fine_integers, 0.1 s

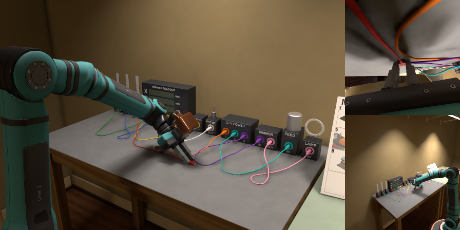R 622 63 17, 20 -74 -64, 97 26 0, 16. Camera 23 -783 561, 50 80 -34, 84 -54 -3
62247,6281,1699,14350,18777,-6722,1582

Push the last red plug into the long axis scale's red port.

62217,6292,2867,14349,18779,-6719,0
